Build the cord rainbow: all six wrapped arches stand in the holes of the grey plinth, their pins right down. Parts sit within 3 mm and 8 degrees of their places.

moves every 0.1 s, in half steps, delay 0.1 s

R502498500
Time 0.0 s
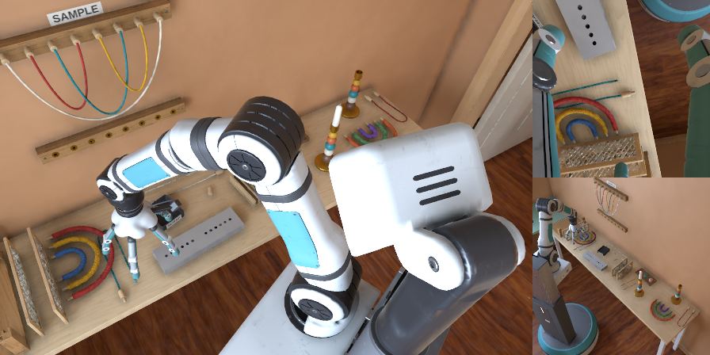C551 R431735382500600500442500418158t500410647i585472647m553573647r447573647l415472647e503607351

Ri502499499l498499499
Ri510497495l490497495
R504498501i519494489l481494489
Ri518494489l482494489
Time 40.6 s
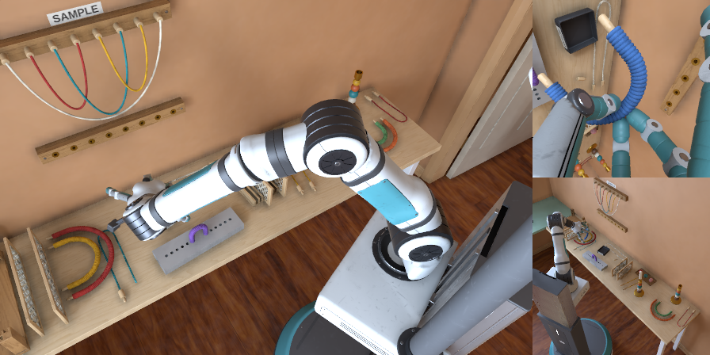C551 R439714408478559577530429563011t500485647i601467638m508510646r492511646l399467638e535617366

R539442503529480494500
R539442503530480496500
R539442505532480496500
R539442505531480494500
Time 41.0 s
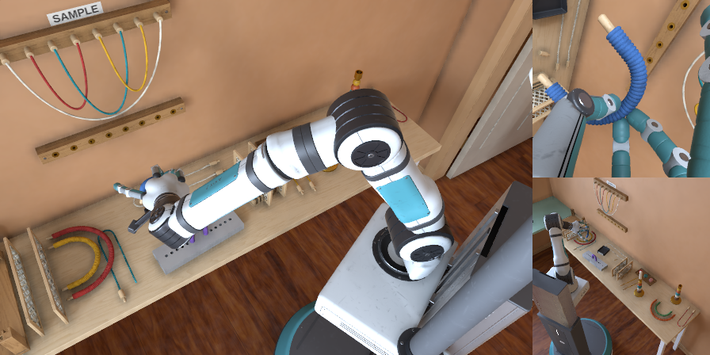C551 R446701409467542585519415549011t500485647i601467638m508510646r492511646l399467638e546611365

R539442503531480494500
R541444504530480496500m498499498
R541444504530480496500
R539444505532480496500
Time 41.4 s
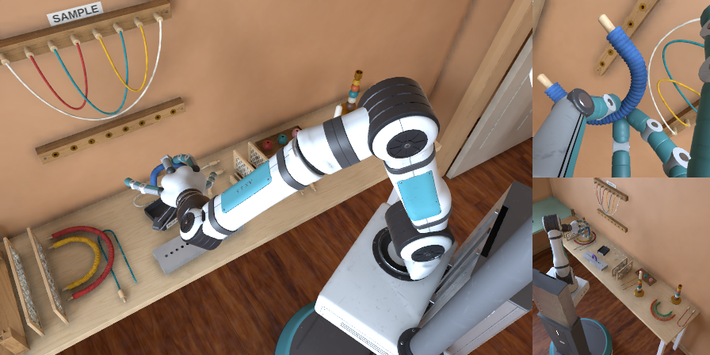C551 R453690410456526586510406533011t500485647i601467638m508510646r492511646l399467638e558605366

R539444505532480496500
R539446505530482496500
R535450505526484496500
R525464503520488497500
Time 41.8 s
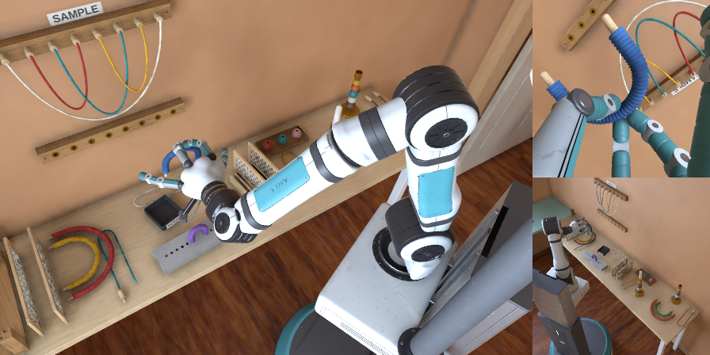C551 R461678411444508583503401511011t500486647i601467638m508511646r492511646l399467638e570601368

R516480502512492498500
R508490501506496499500
hold
hold
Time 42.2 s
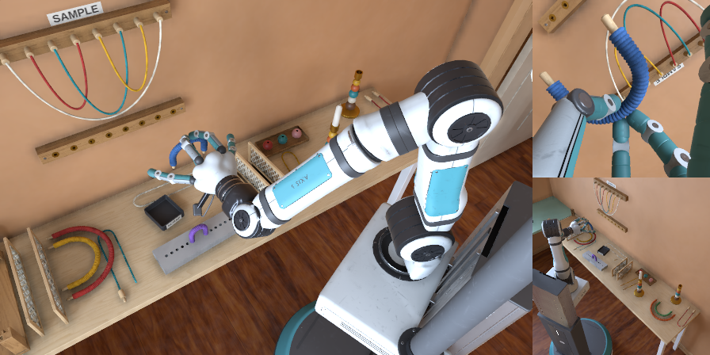C551 R463674411440502580501400503011t500486647i601467638m508511646r492511646l399467638e573601368

hold
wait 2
R502502502
R502508502e500510500
R502516502e502520500
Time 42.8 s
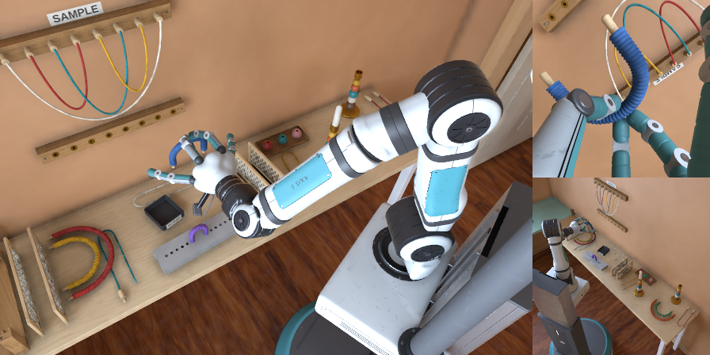C551 R463674411440502580501400504011t500486647i601467638m508511646r492511646l399467638e573602368

R504522501e502526500
R504528501e500530500
R502536502m499499500e498536500
R502542500e496542499
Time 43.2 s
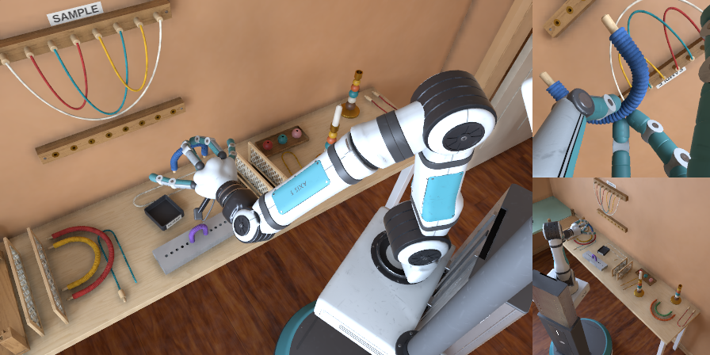C551 R463681411440502580501400504012t500486647i601467638m508511646r492511646l399467638e573608368

R502546500e494542499
R502548502e492542499
R502544502e496542499
R502540502e500542500
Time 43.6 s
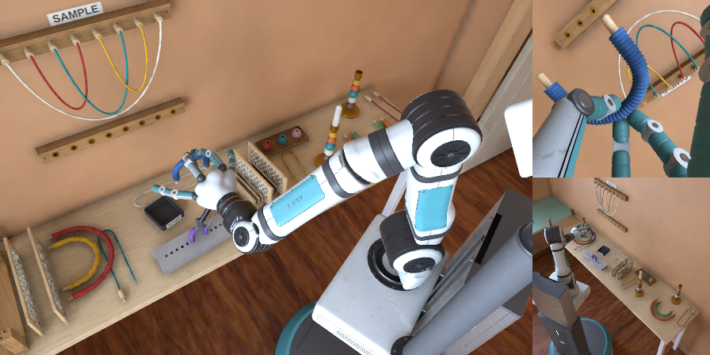C551 R463691411440502580502400504012t500486647i601467638m508511646r492511646l399467638e572618368

R504540501e500542500
R504540501e500542500
R502540502e500542500
R502538500e502542500
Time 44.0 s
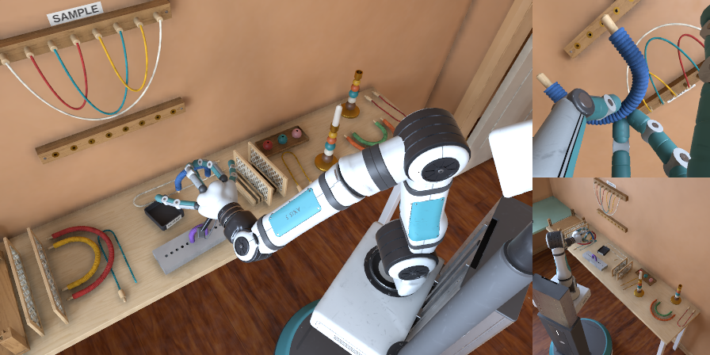C551 R463700411440502580502400503012t500486647i601467638m508511646r492511646l399467638e572627368

R502538500e500542500
R502540502e498542500
R502540502e500542500
R502542502e500542500
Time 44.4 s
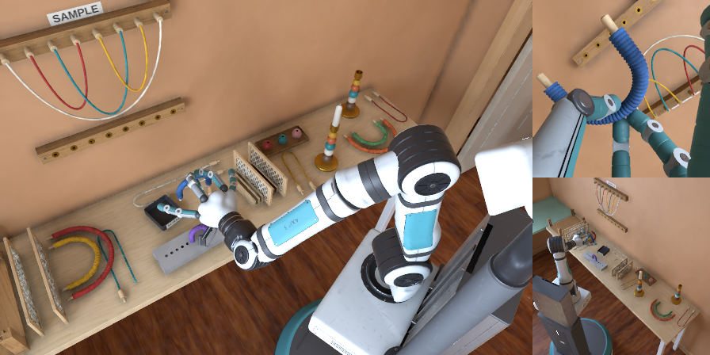C551 R463709411440502580502400504012t500486647i601467638m508511646r492511646l399467638e572636368

R502540502e500542500
R502538502e502540500
R502538500e500540500
R504540499e500540500
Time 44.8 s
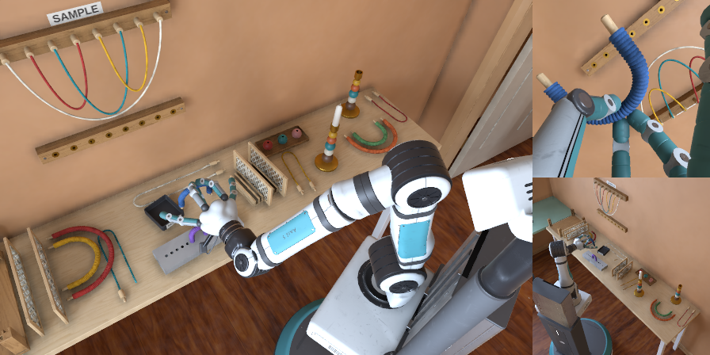C551 R463718411440502580501400504012t500486647i601467638m508511646r492511646l399467638e572645368

R502538502e500540500
R502536502e502540500
R502540502e500540500
R502540500e500542500
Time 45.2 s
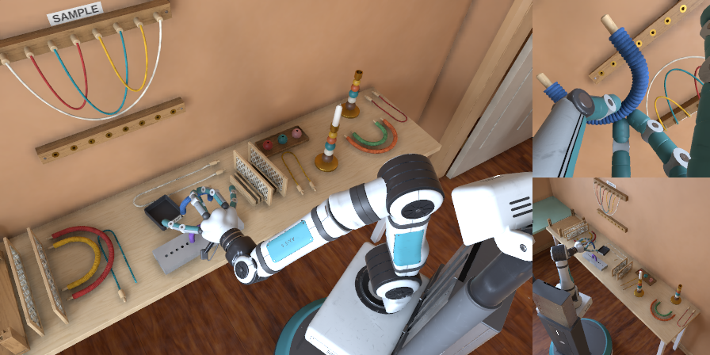C551 R463727411440502580502400504012t500486647i601467638m508511646r492511646l399467638e572654368

R502540500e500542500
R502540502e500542500
R502540502e500542500
R502540502e500542500
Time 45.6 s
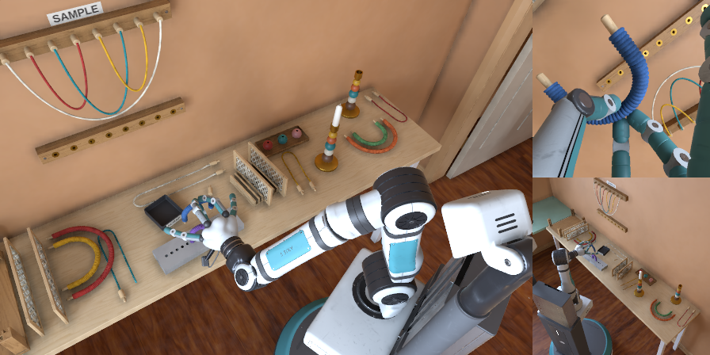C551 R463737411440502580502400504012t500486647i601467638m508511646r492511646l399467638e572664368

R502538500e500542500
R502540500e498542500
R502538502e500540500
R502538502m498498499r502498499e500540500
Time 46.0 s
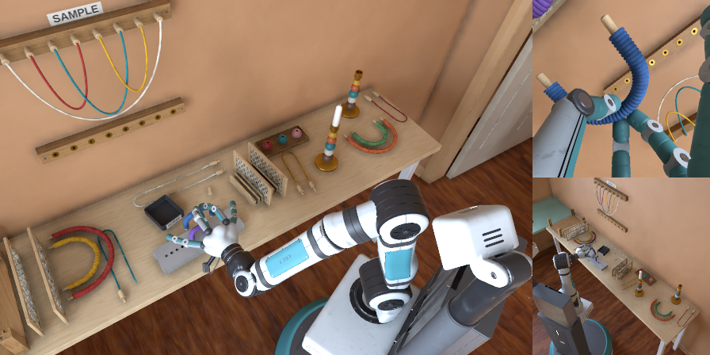C551 R463746411440502580502400504012t500486647i601467638m508511646r492511646l399467638e572673368

R502540502e500540500
R502540500e500542500
R502538500e502542500
R502538500e502542500
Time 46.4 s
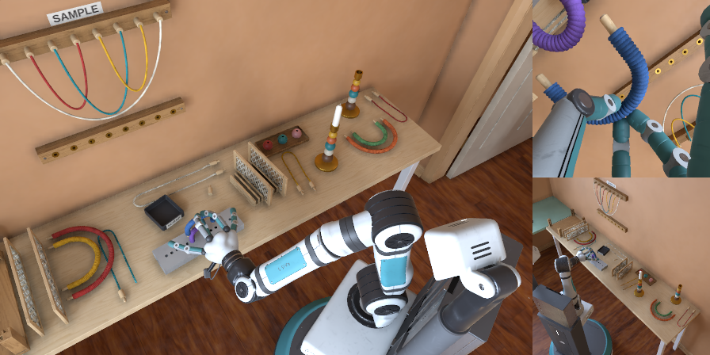C551 R463755411440502580501400504012t500486647i601467638m508511646r492511646l399467638e572682368

R502534502e504540499
R502528502e508538501
R502520502e506530501
R502514500e502518500
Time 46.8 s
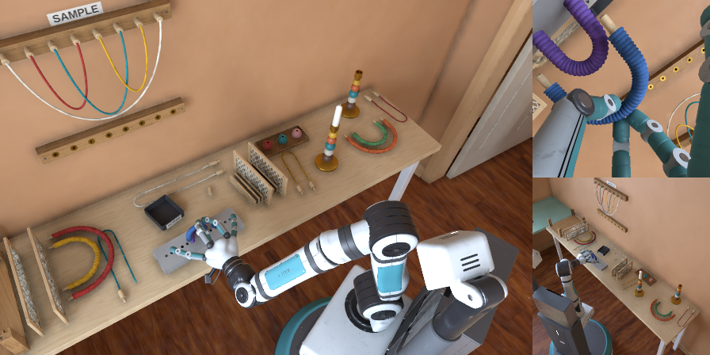C551 R463762411440502580501400504012t500486647i601467638m508511646r492511646l399467638e573690368

R502506500e498508500
hold
hold
R499504504
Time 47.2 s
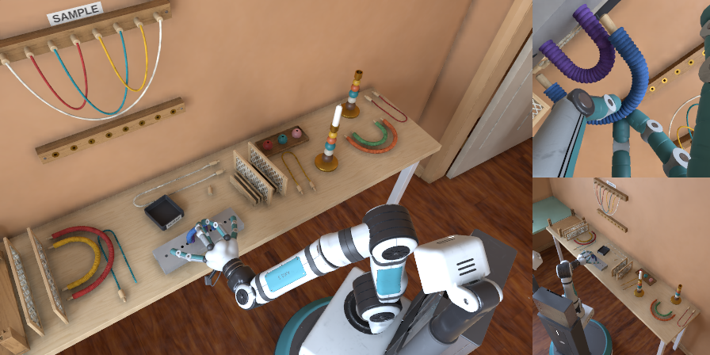C551 R463763411440502580502400504012t500486647i601467638m508511646r492511646l399467638e573691368

R495508507500498500500t500502499i501500500m499498499l499500500
R493510509
R493512511500498500500i501500499l498500499
R493510509i501500499r501498499
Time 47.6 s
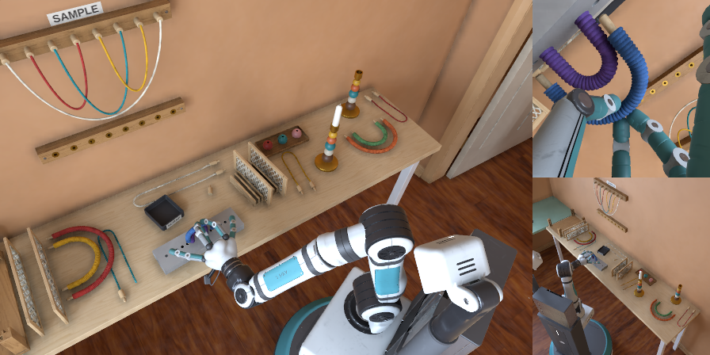C551 R462766413439502579501400503012t500485647i603467638m508511646r492511646l398467637e571691368

R495506507500498500500l498499499
Ri502499499
hold
Ri501500499
Rt500502499
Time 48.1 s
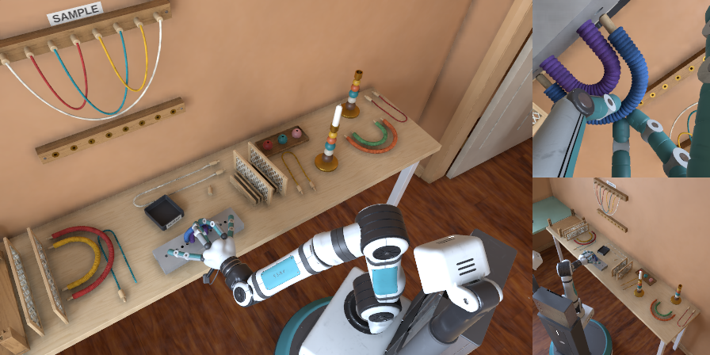C551 R461767413438502579501400503012t500485647i605466636m508511646r492511646l395466636e569692368

Rl499500499
R500500500
R500502500498500498500
R502504502
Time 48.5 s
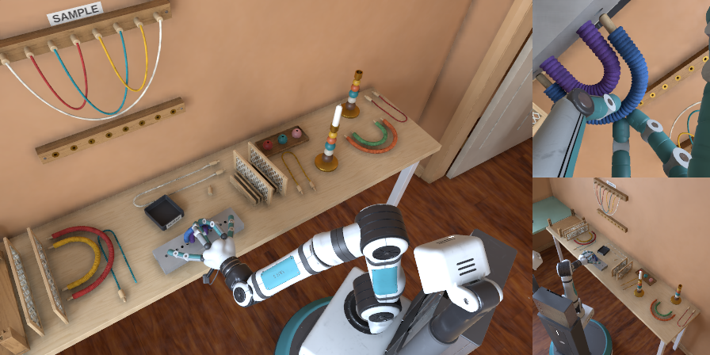C551 R460767413438503579500400504012t500485647i605466636m508511646r492511646l395466635e569692368

R502506502
R502508502
R502506502
R502502502
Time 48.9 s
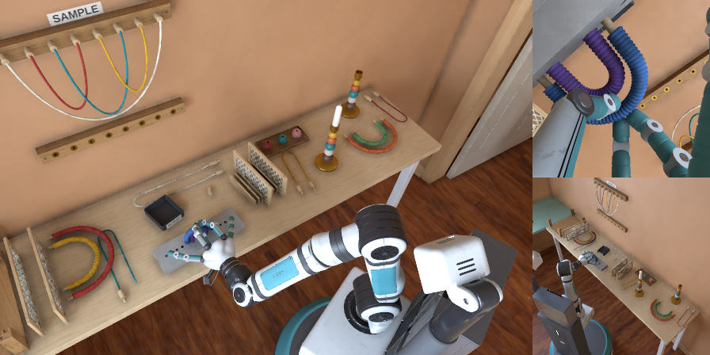C551 R461769414438503579500400504012t500485647i605466636m508511646r492511646l395466635e568692368

R502500500
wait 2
Rt500501499m499499499
Rt500501500m500499500r500499500
Rt500499500m500501500r500501500
Rm501501500r500501500
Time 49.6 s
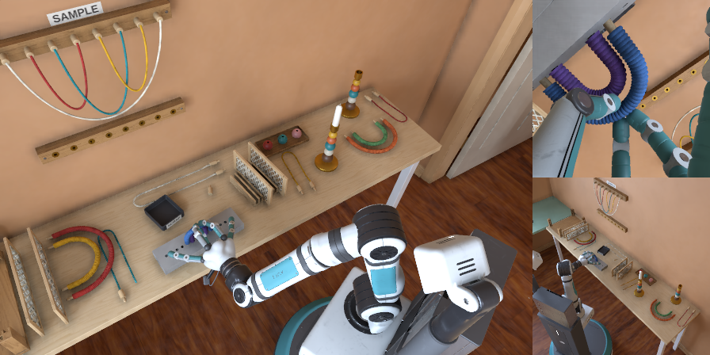C551 R461769413438503579500400504012t500485647i605466636m508511647r492511647l395466635e568692368

Rt500499500m501501500r499501500
Rt500498500m501501500r499501500
Rt500496500m502503500r498503500
Rt500493500i503499498m503505500r497505500l498499498
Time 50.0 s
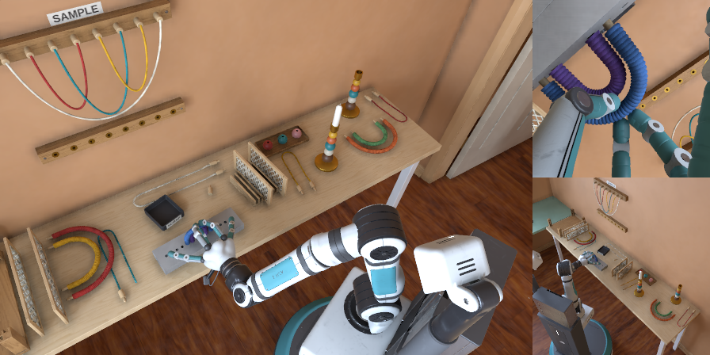C551 R461769413438503579500400504016t500483647i605466636m510513646r491513647l395466635e568692368

Rt500494500i505498496r497504500l495498496
Ri506498495l494498495
Ri505498496
Rt500501500r499501500l497499498
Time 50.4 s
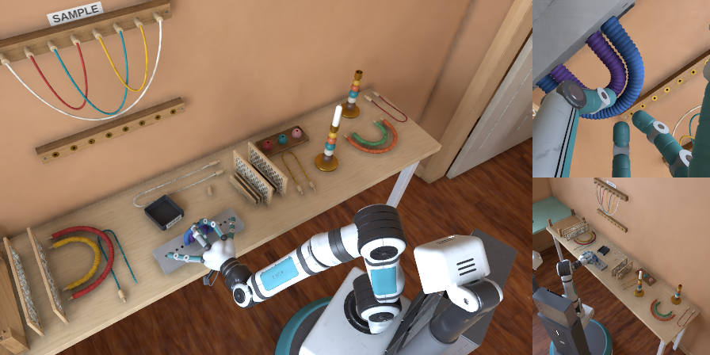C551 R461769413438503579500400504026t500477647i610464632m512517646r488516647l390464631e568692368

Rt500502500
hold
hold
Rl498500498
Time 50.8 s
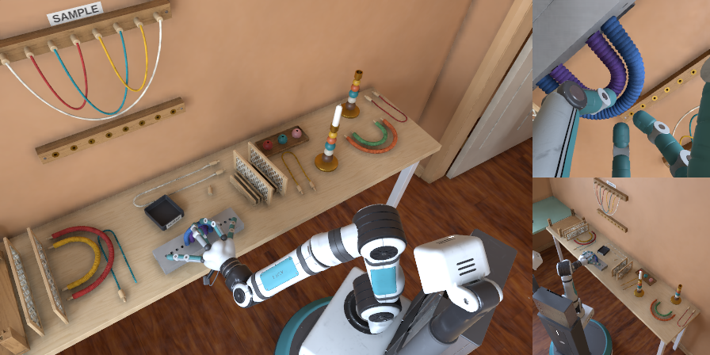C551 R461769413438503579500400504026t500478647i612463630m512517647r488517647l389464631e568692368

Ri500500499
Rt500501500
R506496497i501500499l497499497
R511496490
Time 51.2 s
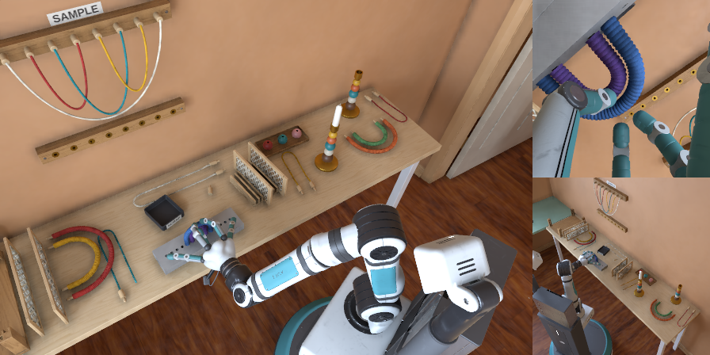C551 R461769413438503579500400504026t500478647i610464632m512517647r487517647l389464631e568692368

R519490479i502499498
R528482472498502502500t500501500i503499497l499499499
R541468490495510509500t500502499m499499499r501499499
R549454521492520515500t500503499i501500499m499498499r501498499l501500501
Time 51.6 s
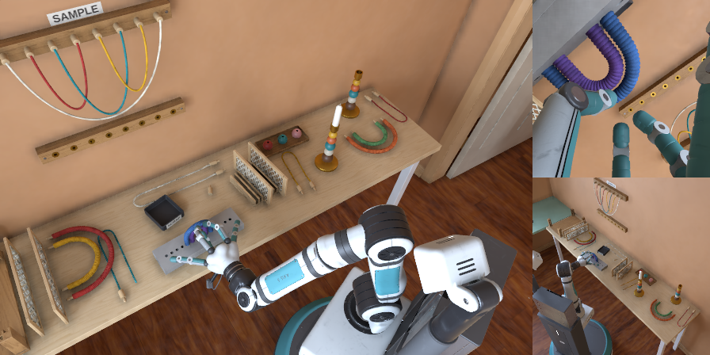C551 R465766409439503579502400505025t500480647i610464632m512517646r487517646l388464630e575691368

R553448545490526518500t500501500i503499497m499499500r501499500l499500499
R552452555489528520500t500501500i502499498m500499500l500500499
R550456558489530522500t500501500i501500499l501500501
R551458560489532522500t500499500i503499497l498499498
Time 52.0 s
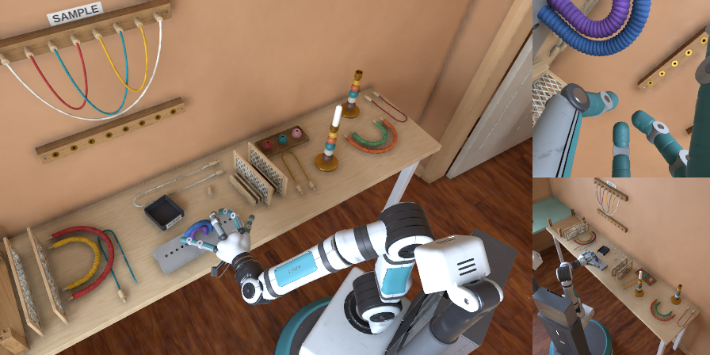C551 R477756419455503589517402511022t500481646i610464632m511516646r488516646l390464631e584690369

R551458560489530522500t500499500
R551460560489530522500
R551460560489530522500l499500499
R550460558489530520500i503499497
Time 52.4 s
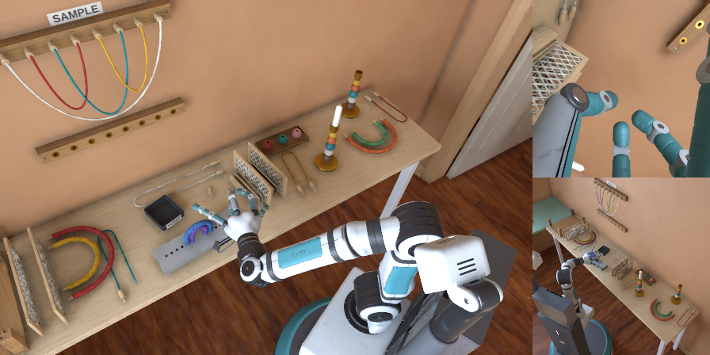C551 R488747432476505597536408514023t500481646i611464631m512515646r488516646l388463630e590689369

R550458558489530520500
R550458558489530522500l498499498
R553456559489530522500
R553454559489530522500l498499498
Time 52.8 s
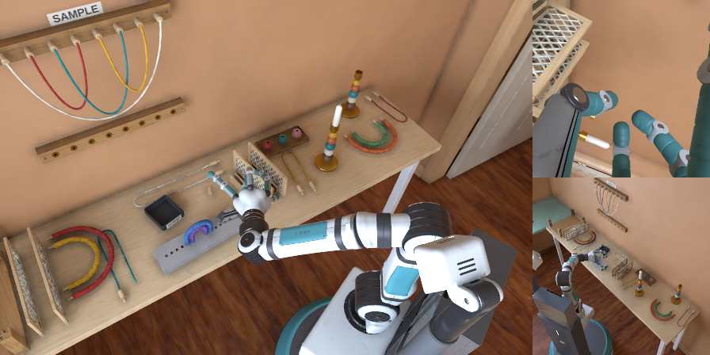C551 R499738445497512599553416512023t500481646i611464631m512515646r488516646l388464630e594690369

R555452559489530522500
R557452561489530522500
R561452560489528524500
R563452560489528524500
